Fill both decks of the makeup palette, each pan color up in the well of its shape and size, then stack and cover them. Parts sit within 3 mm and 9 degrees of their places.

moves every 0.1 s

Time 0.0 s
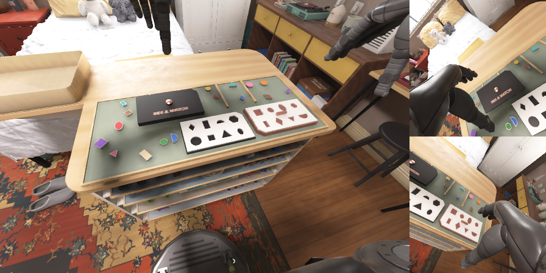C553 R570537317500600500479500598096t515488623i521606624m504606625r487607622l472604602e624511235 L480532336500600500521500402096t515512623i521394624m504394625r487393622l472396602e418509278

R499499499 L499499499
R500499499
R502498501501500501500
R507496505502500502500
R513495508502500504500
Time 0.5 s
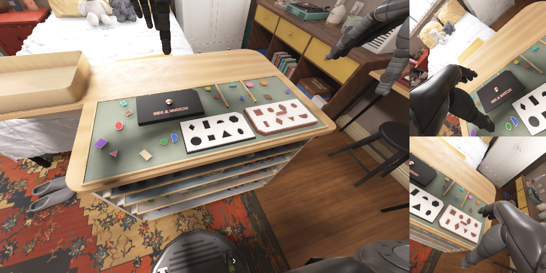C553 R571537318498600501479498598096t515488623i521606624m504606625r487607622l472604602e625512236 L480532336500600500521500402096t515512623i521394624m504394625r487393622l472396602e418509278

R519496512503500505500
R523497516504500506500e514529509
R526499519504500506500e514534514
R528503522504499507500e513538517
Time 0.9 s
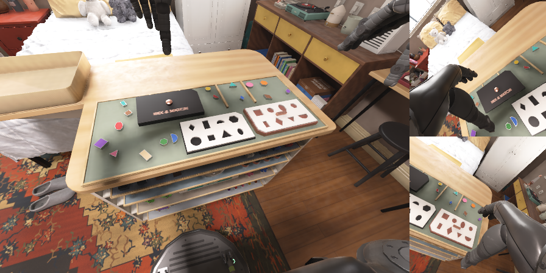C553 R581536325490599506479492597096t515488623i521606624m504606625r487607622l472604602e630523239 L480532336500600500521500402096t515512623i521394624m504394625r487393622l472396602e418509278

R528508526503498507500e511541521
R526513530503497507500e508543527
R522519534502496506500e504545532
R514523537501495505500e499543538
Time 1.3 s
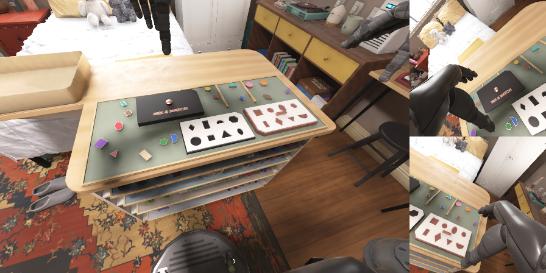C553 R592542338478597510476485596096t515488623i521606624m504606625r487607622l472604602e634542250 L480532336500600500521500402096t515512623i521394624m504394625r487393622l472396602e417509278

R505528540500494504500e494541543
R496529543500492502500e487535547
R486529544500490500500e481529549
R475526542500489498500e476522550
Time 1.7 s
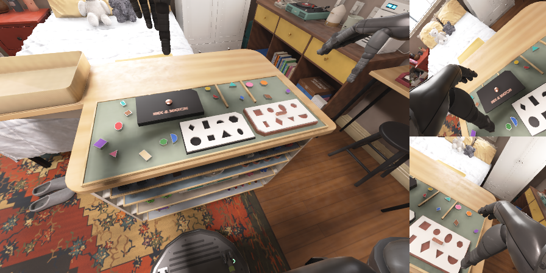C553 R591554355473596506466485593096t515488623i521606624m504606625r487607622l472604602e628557270 L480532336500600500521500402096t515512623i521394624m504394625r487393622l472396602e417509278

R467524540499488496500e472516548
R462519537499487494500e469508546
R458514533500487493500e467503543
R457510529501488492500e466499539
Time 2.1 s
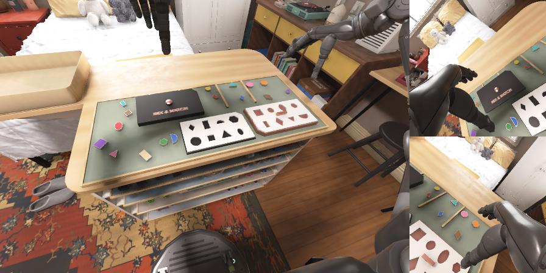C553 R576564371480598499448490585096t515488623i521606624m504606625r487607622l472604602e616561289 L480532335500600500521500402096t515512623i521394624m504394625r487393622l472396602e417509277

R458506524502488491500e467496534
R461502519502489491500e469492529
R465499515502491491500e472491524
R470497511502493492500
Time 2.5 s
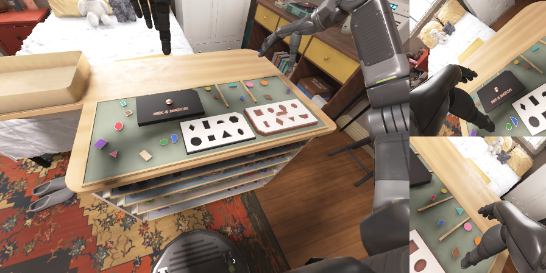C553 R561566381493600499434496575096t515488623i521606624m504606625r487607622l472604602e603558302 L480532335500600500521500402096t515512623i521394624m504394625r487393622l472396602e418509277

R476497508502494494500
R484497505501495496500
R491497502501497497500
hold
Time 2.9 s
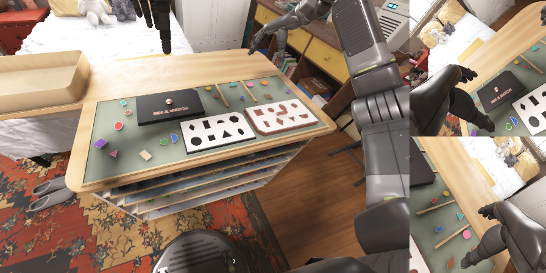C553 R554565384500600500429500570096t515488623i521606624m504606625r487607622l472604602e596556307 L481532335500600500521500402096t515512623i521394624m504394625r487393622l472396602e418509277

hold
hold
hold
hold
R498497497
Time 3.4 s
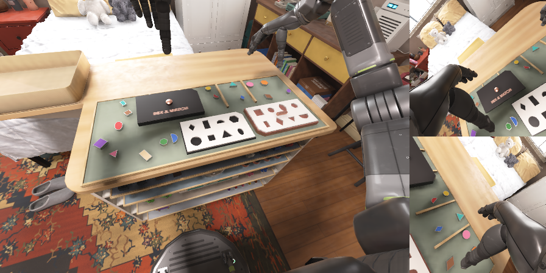C553 R554565384500600500429500570096t515488623i521606624m504606625r487607622l472604602e596556307 L481532335500600500521500402096t515512623i521394624m504394625r487393622l472396602e418509277

hold
hold
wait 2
Ri499500500m500495500r500499500
Ri497500500m500471496r500482501l500495503
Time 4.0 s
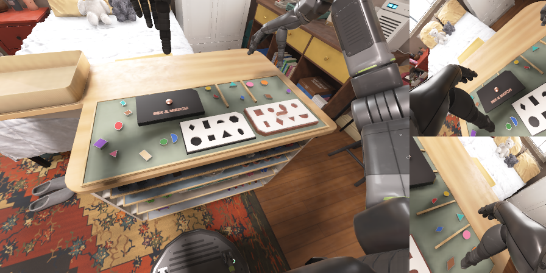C553 R554565383500600500429500570096t515488623i520606624m504602625r487605622l472604602e597556307 L481532335500600500521500402096t515512623i521394624m504394625r487393622l472396602e418509277

Ri496500500m501447477r501452490l503467506
Ri495500500m502449460r502439461l507440489
Rm502471456r502458450l507444459
Rl502473455
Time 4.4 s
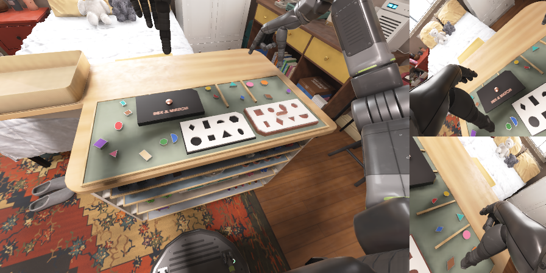C553 R554565383500600500429500570072t515488623i515605624m506545580r489541578l479538578e597556307 L481532335500600500521500402096t515512623i521394624m504394625r487393622l472396602e418509277

Rm500499490r501498482l501496474
Rm500499497
Rr500500495l501500496
Rr500500498l500501497 B500498501
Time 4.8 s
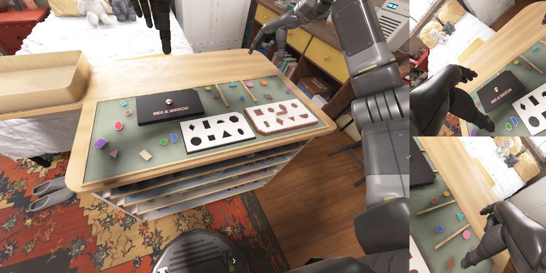C553 R554565383500600500429500570072t515488623i515605624m506544574r490540567l479539562e597556307 L481532335500600500521500402096t515512623i521394624m504394625r487393622l472396602e418509277

Rl500501497 B502490503
Rl500500499 B506476507
B510463511
B512455514
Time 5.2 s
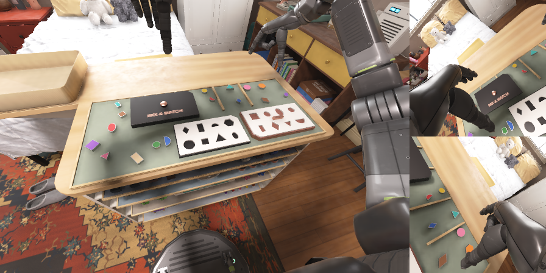C553 R554564384501600500429500570072t515488623i515605624m506543574r490540566l479539560e596556306 L481532336500600500521500402096t515512623i521394624m504394625r487393622l472396602e417509277

B512452515
B511455514
R497496497500500500500 B509464511
B506476507
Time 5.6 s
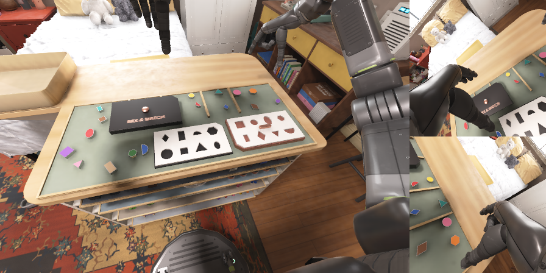C553 R553565383500600500429500570072t515488623i515605624m506543574r490540566l479539560e594556305 L480532335500600500521500402096t515512623i521394624m504394625r487393622l472396602e415509276

hold
hold
hold
R500499498
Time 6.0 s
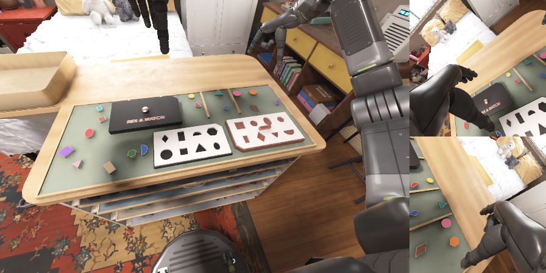C553 R553564383500600500429500570072t515488623i515605624m506543574r490540566l479539560e597556307 L480532335501600500521500402096t515512623i521394624m504394625r487393622l472396602e418509277

hold
hold
hold
hold
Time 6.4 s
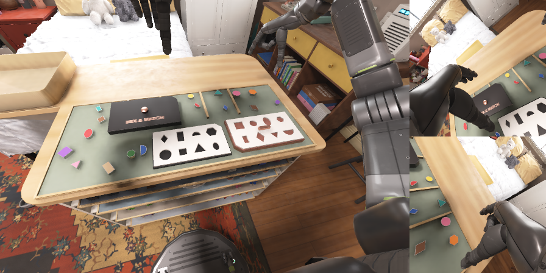C553 R553565383500600500429500570072t515488623i515605624m506543574r490540566l479539560e596556306 L481532335500600500521500402096t515512623i521394624m504394625r487393622l472396602e418509277

hold
hold
hold
hold
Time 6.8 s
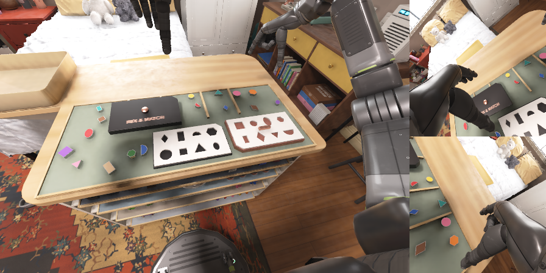C553 R553565383500600500429500570072t515488623i515605624m506543574r490540566l479539560e596556307 L481532335500600500521500402096t515512623i521394624m504394625r487393622l472396602e418509277

hold
R499508499t500503501i500491502 L488499495500501500500
R499519499t500509502i500486502 L476499491500503500500
R499533499t500511501i500484501 L462499488500505500500
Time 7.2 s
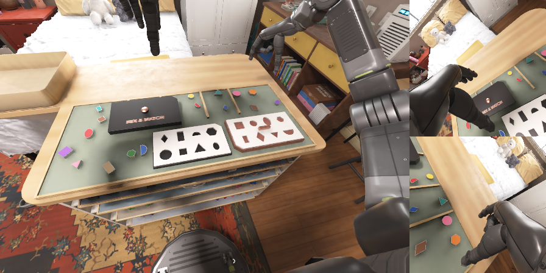C553 R553570383500600500429500570060t515494625i515594626m506543574r490540566l479539560e597558306 L474532333500600500518500402096t515512623i521394624m504394625r487393622l472396602e413510276

R499541499t500512500i500488500 L451499485500506500500
R500545499t500510500i500489500 L441499481500507500500e450514473
R500542499t500511500i500488500 L437499479500508500500e449516467
R500534499t500512500i500495500 L435498478500508500500e452519464
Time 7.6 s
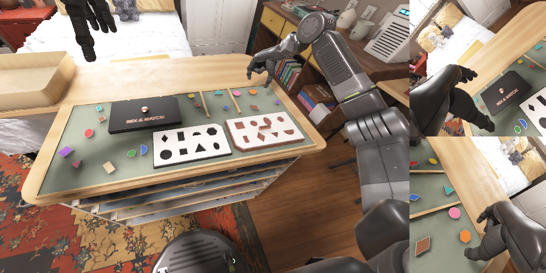C553 R554589383500600500429500570038t515508625i515578626m506543574r490540566l479539560e601567302 L450532326500600500508500400096t515512623i521394624m504394625r487393622l472396602e393516265

R500524499t500510500i500495500 L434500478499508500500e456522462
R500513499t500498500i500498500 L433505479499508500500
Rt500507499i501486498m500500499r500500498l500500499 L435510480500508500500
Rt500501500i500499500m500501500r500500499 L436517480500508500500
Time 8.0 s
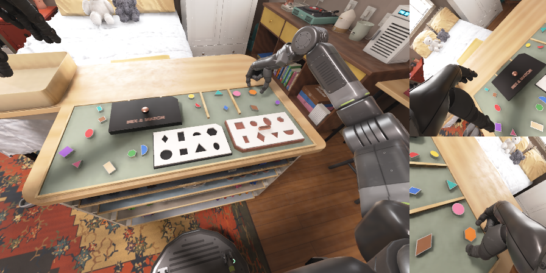C553 R554594384500600500429500570026t515515624i516570625m506543574r490540565l478539559e602570301 L423535318500600500496500400096t515512623i521394624m504394625r487393622l472396602e375527248

Rt500504500m500500501 L439523480500507500500
Rt500502500m500500501r500500501l501500500 L442530481500507500500
L445535482500507500500
L447540483500506500500
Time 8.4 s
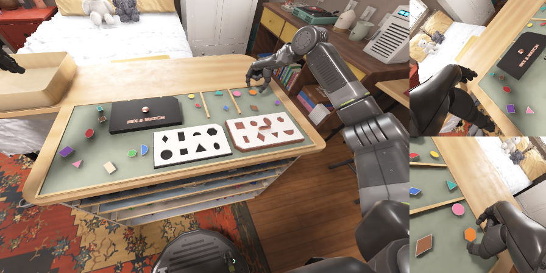C553 R554594384500600500429500570027t515518624i515575626m506544575r490540566l479539559e602570301 L398549311500600500486500401096t515512623i521394624m504394625r487393622l472396602e366540229

L450542484500506500500
L457540486500505501500
L465536488500505501500
L474528491
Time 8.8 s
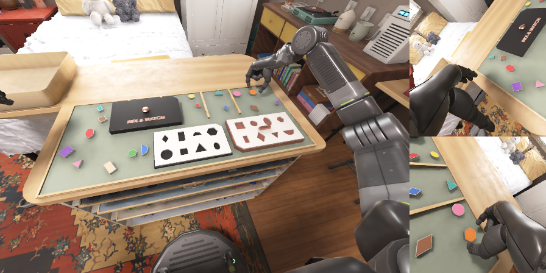C553 R554594384500600500429500570026t515518624i515575626m506544575r490540566l479539559e602570302 L381566305500600500479500402096t515512623i521394624m504394625r487393622l472396602e363548214

L482520493500502500500
L491511496
hold
hold
hold
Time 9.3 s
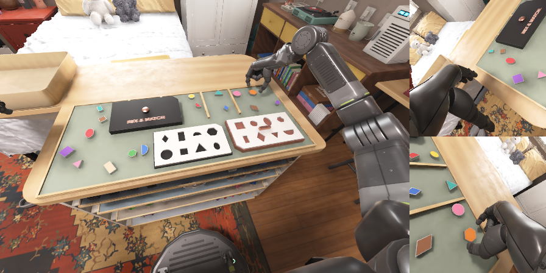C553 R554594384500600500429500570026t515518624i515575626m506544575r490540566l479539559e602570302 L378570304500600500478500403096t515512623i521394624m504394625r487393622l472396602e363550209

hold
L501498499
R502500500 L502497499
hold
hold
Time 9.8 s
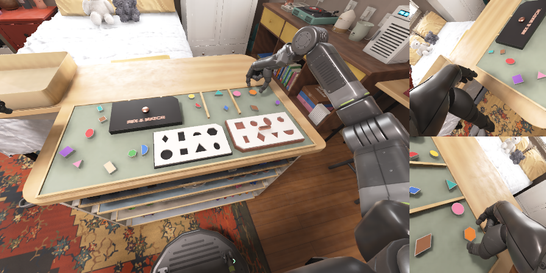C553 R554594384500600500429500570026t515518624i515575626m506544575r490540566l479539559e602570302 L378570304500600500478500403096t515512623i521394624m504394625r487393622l472396602e363550209

hold
R500506498
R499512498
R500513498
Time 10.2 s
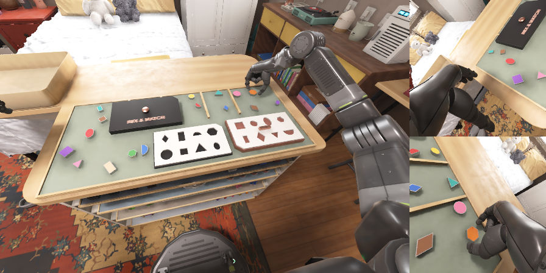C553 R554598384500600500429500570026t515518624i515575626m506544575r490540566l479539559e602572301 L378570304500600500478500403096t515512623i521394624m504394625r487393622l472396602e363550210

R501509499
R501504499501500500500
R501501499
hold
